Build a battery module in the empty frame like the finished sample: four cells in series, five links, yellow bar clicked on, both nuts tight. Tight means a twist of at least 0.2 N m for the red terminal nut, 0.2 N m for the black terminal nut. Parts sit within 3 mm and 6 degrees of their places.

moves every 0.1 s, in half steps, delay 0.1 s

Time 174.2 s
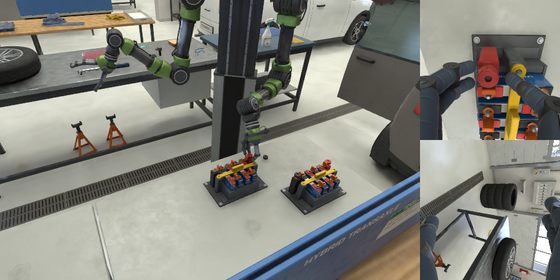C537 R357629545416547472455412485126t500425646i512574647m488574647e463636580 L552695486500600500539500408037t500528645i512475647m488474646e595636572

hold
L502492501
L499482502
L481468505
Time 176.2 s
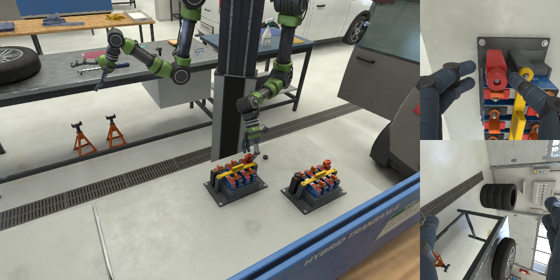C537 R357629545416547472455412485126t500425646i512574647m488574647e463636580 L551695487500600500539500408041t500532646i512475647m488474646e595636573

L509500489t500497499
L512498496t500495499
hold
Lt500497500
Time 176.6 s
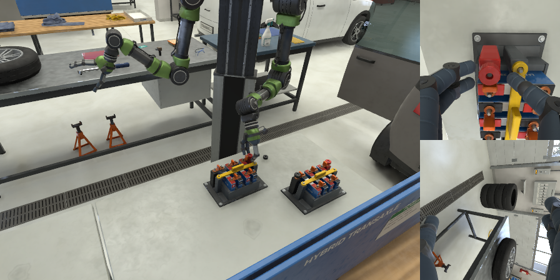C537 R356629545416547472455412485126t500425646i512574647m488574647e463636580 L552695486500600500539500408037t500529646i512475647m488474646e595636572

hold
L501500498
hold
hold
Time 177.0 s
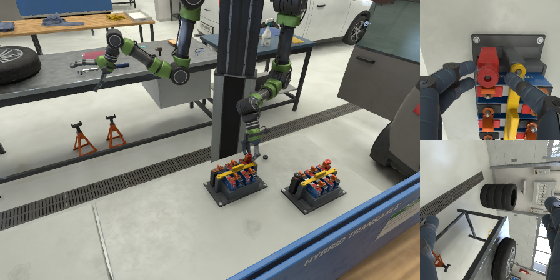C537 R356629545416547472455412485126t500425646i512574647m488574647e463636580 L552695486500600500539500408036t500527646i512475647m488474646e595636572

hold
L503492503
L498482504
L480468502
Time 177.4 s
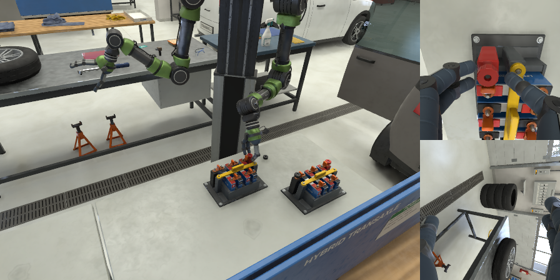C537 R356629545416547472455412485126t500425646i512574647m488574647e463636580 L552694486500600500539500408036t500527646i512475647m488474646e595636572

L458460508
L444468540
L447490571
L468522567
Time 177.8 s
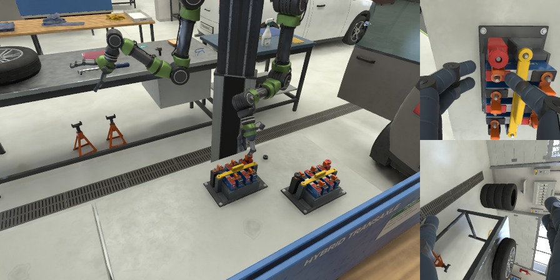C537 R356630545416547472455412485126t500425646i512574647m488574647e463636580 L544690490501600500539500408036t500527646i512475647m488474646e595637571

L496546546
L527542533
L549524529
L562506513
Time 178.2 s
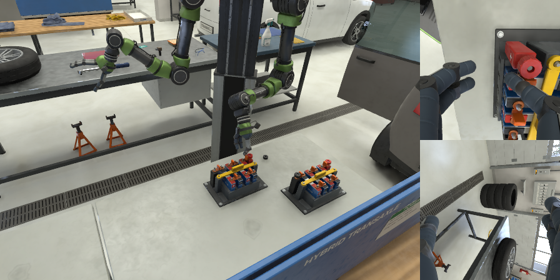C537 R356629545416547472455412485126t500425646i512574647m488574647e463636580 L545695497500600500539500408034t500525645i512475647m488474646e599636574

L566500488
L548498462t500505501
L525498445t500508501
L493498443t500510502
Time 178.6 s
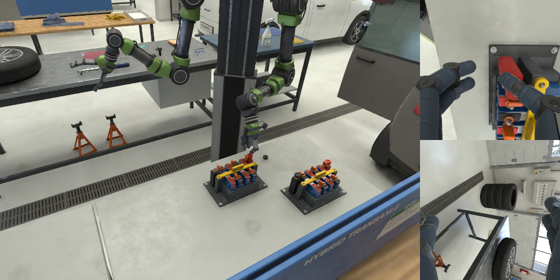C537 R357629546416547472455412485126t500425646i512574647m488574647e463636580 L554695495501600500539500408028t500519644i512475647m488474646e600635578

L470498446499500502500t500513503
L470498453t500516504
L476498453t500521504
L481498451t500525505
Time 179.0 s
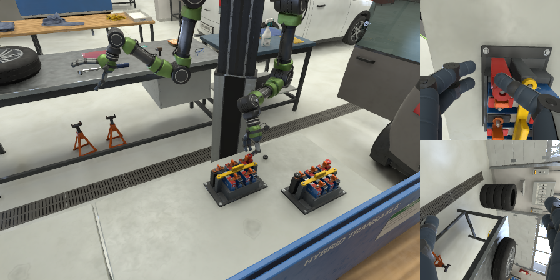C537 R358628547416547472456412485126t500425646i512574647m488574647e463636580 L555696492502600501541501409022t500513642i512475647m488474646e597636575

L483498452t500529505
L482498454t500533506
Lt500538506
Lt500542506
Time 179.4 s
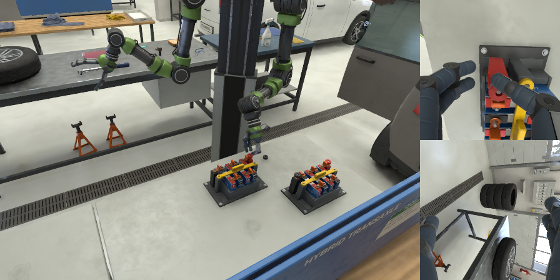C537 R357629547416547472455412485126t500425646i512574647m488574647e463636580 L555696491502600502541501409018t500510640i512475647m488474646e596636575

Lt500546506
Lt500549505
Lt500550505
L480496459
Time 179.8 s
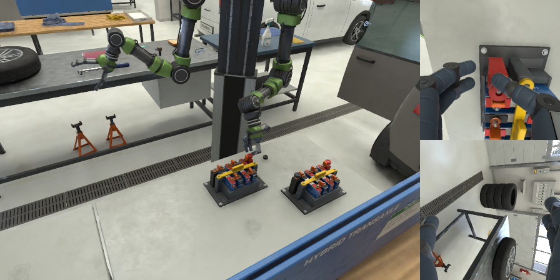C537 R357629547416547472455412485126t500425646i512574647m488574647e463636580 L555696491502600502541501409019t500510640i512475647m488474646e596636574

L491494481
L503492503t500549505
L513486521t500519501
L518470529t500482500
